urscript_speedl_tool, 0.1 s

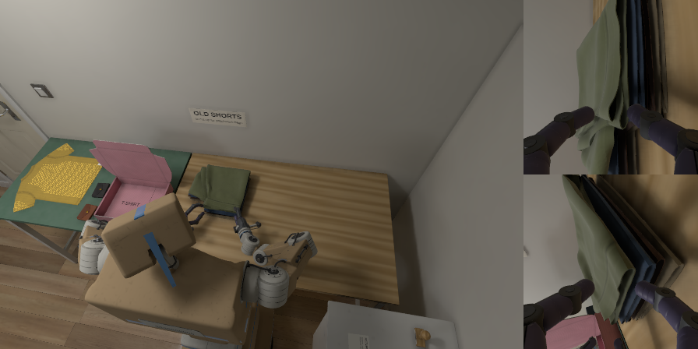R -188 1261 709, -35 34 87, -3 93 -38, 38, tips 0 -23 146, 0 31 148. L -360 1258 728, 63 32 71, -5 92 -38, 30, tips 0 24 146, 0 -23 147. Base. Camera 2144, -4 80 60, 100 5 0

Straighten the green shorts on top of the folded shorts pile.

speedl(in_tool([-0.012, -0.018, -0.064, 0.00, 0.00, 0.00]), a=5) # right
rq_move(191) # right
set_thumb([0.000, 0.000, 0.000]) # right
set_index([0.000, -0.015, 0.002]) # right
speedl(in_tool([0.019, -0.013, -0.061, 0.05, 0.02, -0.04]), a=5) # left
rq_move(193) # left
set_thumb([0.000, 0.000, 0.000]) # left
set_index([0.000, 0.000, 0.000]) # left
set_base([0.000, 0.000, 0.00])
